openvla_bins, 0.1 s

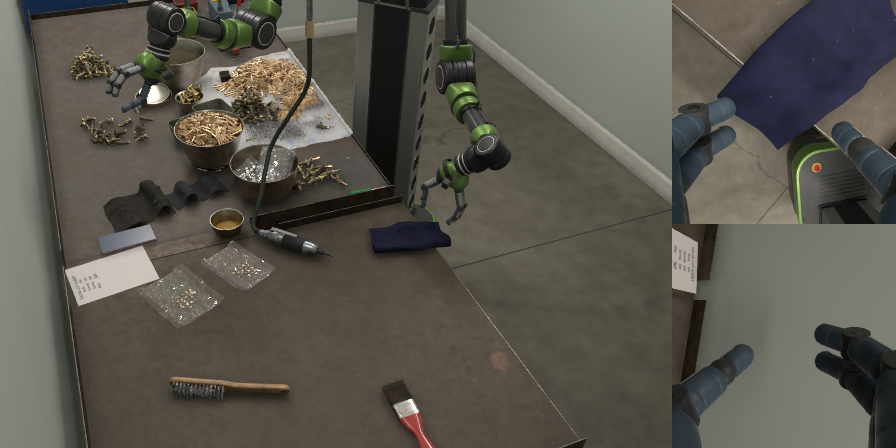R -542 -314 1741, -57 76 -32, -21 -51 -83, 45, tips 0 -32 145, 12 31 146, -12 31 146. L 283 -36 1932, -30 83 48, -82 -48 31, 72, tips 0 45 145, 12 -44 147, -12 -44 147. Camera 1286, 2 -77 -64

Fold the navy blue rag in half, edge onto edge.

128 128 128 128 128 128 92 128 128 128 128 128 128 128 128 128 124 128 128 122 140 129 146 128 128 128 128 128 128 128 128 128
